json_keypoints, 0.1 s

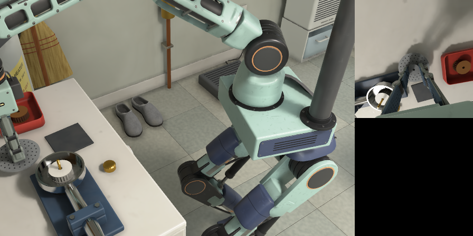R 648 87 54, 0 0 -100, 30 -95 0, 32. Base. Camera 456 776 678, -19 -73 -66, -97 25 0
{"arm": {"points": [647.9, 86.9, 173.7, 640.1, 112.1, 53.7, 655.7, 62.3, 53.6]}, "base": [0.0, 0.0, 0.000]}

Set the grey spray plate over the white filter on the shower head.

{"arm": {"points": [628.9, 106.5, 212.7, 625.5, 116.5, 92.7, 632.4, 97.2, 92.7]}, "base": [0.1, 0.0, 0.000]}
